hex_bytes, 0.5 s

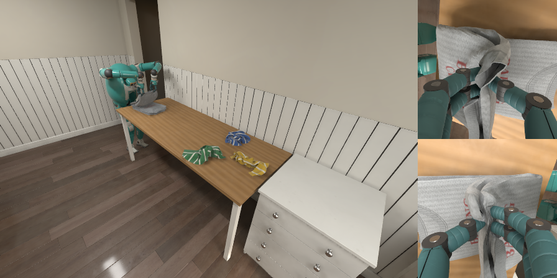R -765 664 2009, -17 98 10, -83 -20 52, 3, tips 0 -10 144, 12 10 146, -12 10 146. L -663 662 2168, -18 98 9, 83 20 -52, 1, tips 0 8 143, 12 -10 146, -12 -10 146. Base. Camera 1666, 2 52 85, 100 -5 0

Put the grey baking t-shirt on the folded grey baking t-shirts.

8126538C885E7F97FEFFF8008008008008008008008008007F399F8CE7B27FF803FFF800800800800800800800800800800800800
